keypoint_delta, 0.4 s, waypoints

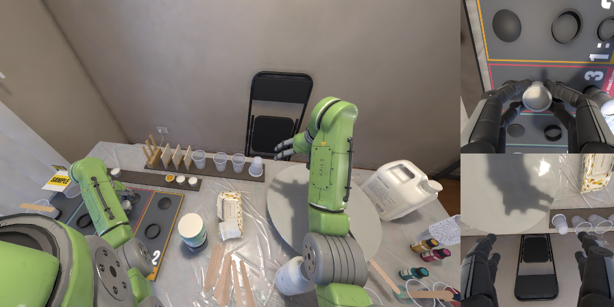R 243 485 413, 3 94 34, -99 -2 14, 126, tips 18 -74 147, 18 74 147, -18 74 147, -18 -74 147. L -433 691 314, 0 100 1, -14 1 -99, 17, tips 19 17 145, 18 -17 145, -18 -17 145, -18 17 145. Base. Camera 789, 0 75 66, 100 0 0

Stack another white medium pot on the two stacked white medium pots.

R500500500 L461486406502499513498500484t500498499i500504499m500503499r500495499 B500501500
